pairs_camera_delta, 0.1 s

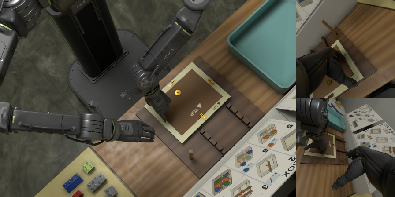R -40 104 1291, 11 33 94, 98 -18 -5, 81, tips 13 -10 103, 18 89 104, 3 90 105, -11 90 102, -24 88 86. L 25 35 1488, -8 16 98, -69 -72 6, 48, tips 13 2 105, 13 -80 105, 5 -36 62, -8 -34 55, -18 -33 50. Base. Camera 1457, -10 -34 -94

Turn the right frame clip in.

R: position x=+0 y=+0 z=+0 | L: position x=+10 y=+0 z=-2 rotation rx=+0.1 ry=+0.0 rz=+0.0 grip=+1 thumb thumb_x=+0 thumb_y=+0 thumb_z=+0 index index_x=+0 index_y=-1 index_z=+0 middle middle_x=+0 middle_y=+0 middle_z=+0 ring ring_x=+0 ring_y=+0 ring_z=+0 little little_x=+0 little_y=-1 little_z=-1 | base forward=+0 left=+0 turn_left=+0.0
